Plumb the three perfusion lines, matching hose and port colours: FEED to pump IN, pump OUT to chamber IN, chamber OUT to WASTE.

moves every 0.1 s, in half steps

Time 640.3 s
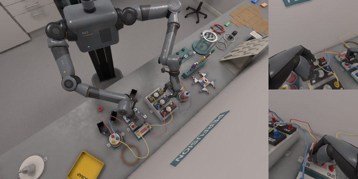C566 R534733293530593524562500421000t518538624i524552625m506546623r487541562e420678334 L572693328470593477439500579032t517477624i526428624m506429624r487459566e575632448

R502498500t500509497i500495498m500499500
R500496500t500510497m500498500 L500500498
Rt500511496i499494498m500498499r500500499e498492496
Rt500511496i499493498m500497498r500500498
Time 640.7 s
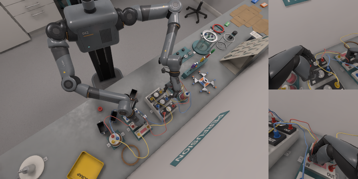C566 R534732293529593524562501422000t517539624i524552625m506546624r487541562e420677333 L573693327470593477439500579032t517477624i526428624m506429624r487459566e575632448

Rt500510497i499494498r500500497
hold
Rm500498499r500501497
Rt500506498i500497499m500501500r500500499 L496494504500502500500
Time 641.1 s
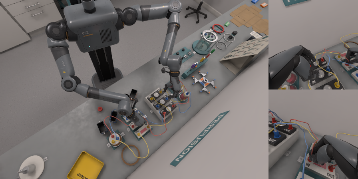C566 R534732293529593524562501422000t517540624i524552625m506546623r487542558e420677333 L573694327470593477439500579032t517477624i526428624m506429624r487459566e575631448

Rt500496499i501506500m500511501r500499503 L488488505500504498500
Rt499485500i502517500m500521501r500499505 L473474510502506496500
Rt500483500i502518499m500523501r500499506 L461458518504510496500
R498496498t500485500i501514499r500500506 L449444523504516494500
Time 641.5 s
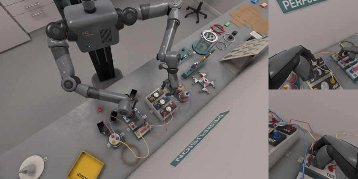C566 R534732293529593524562500422024t517527623i525568625m506567624r487540564e420677333 L566686331471594481444500583032t517477624i526428624m506429624r487459566e574627450

R494494496t500493500 L438436526504518492500
R488486493i500502500 L434434528504518492500
R483478487 L436436526504518494500
R477464481502500500500 L447444523504516494500
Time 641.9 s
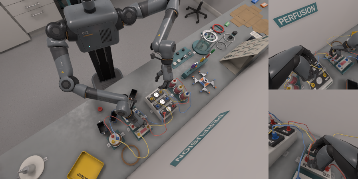C566 R531728291529593524562501421033t517522623i526571625m506571624r487541567e417676332 L552672337475596487456501590032t517477624i526428624m506429624r487459566e571619455

R471450478 L459456518504514496500
R473436480 L473472510502508498500
R477424483 L488486505500504498500
R479418489
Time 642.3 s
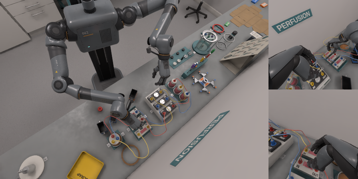C566 R525713286529592524562501421033t517522623i526571625m506571624r487541567e411671328 L547667339477597489461501592032t517477624i526428624m506429624r487459566e569616456

R476416495500500502500e473462478
R464424502500502502500 L500500500
R444436505498504502500
R425450508498508504500
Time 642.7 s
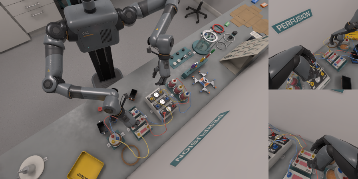C566 R515697287529593522560501420033t517522623i526571625m506571624r487541567e402665324 L548667339476597489461501592032t517477624i526428624m506429624r487459566e569616456

R411458507500508504500
R405462508500508504500
R405464508498508504500
R405464508498508504500e415474515
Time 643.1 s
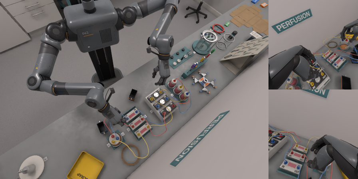C566 R495689289528594518554500416033t517522623i526571625m506571624r487541567e384662326 L547667339476597489461501592032t517477624i526428624m506429624r487459566e569616456

R405464508500508504500e415466519
R405462508500508504500
R405462508500508504500
R405462508500508504500
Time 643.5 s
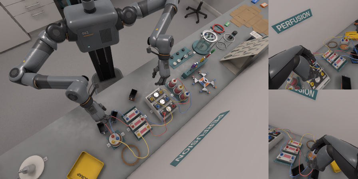C566 R474680290527595516549501413033t517522623i526571625m506571624r487541567e366655331 L547667339476597489461501592032t517477624i526428624m506429624r487459566e569616456

R405464508498508504500
R405464508498508504500
R405462508500508504500
R411464507500508504500
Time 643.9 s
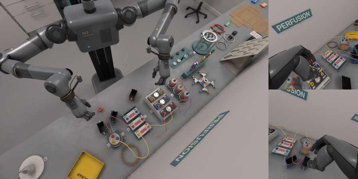C566 R453672292525596512543500410033t517522623i526571625m506571624r487541567e349643343 L547667339476597489461501592032t517477624i526428624m506429624r487459566e569616456

R422470505500506504500e448414567
R442476504500504504500
R464484504500504502500
R482492501
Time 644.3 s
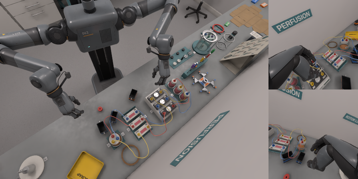C566 R442667293524596511539500408033t517522623i526571625m506571624r487541567e341626355 L547667339476597489461501592032t517477624i526428624m506429624r487459566e569616456

hold
R498498498
hold
hold
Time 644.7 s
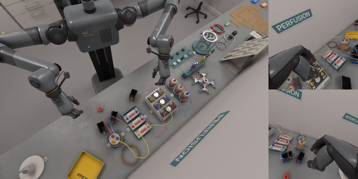C566 R441667293524596511539501408033t517522623i526571625m506571624r487541567e340624357 L547667339476597489461501592032t517477624i526428624m506429624r487459566e569616456

hold
hold
hold
hold
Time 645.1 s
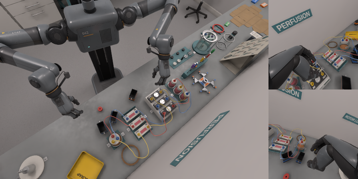C566 R441667293524596511539501408033t517522623i526571625m506571624r487541567e340625356 L547667339476597489461501592032t517477624i526428624m506429624r487459566e569616456

hold
hold
hold
hold
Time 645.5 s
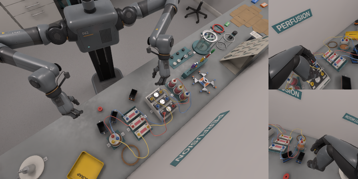C566 R441667293524596511539501408033t517522623i526571625m506571624r487541567e340625356 L547667339476597489461501592032t517477624i526428624m506429624r487459566e569616456

done
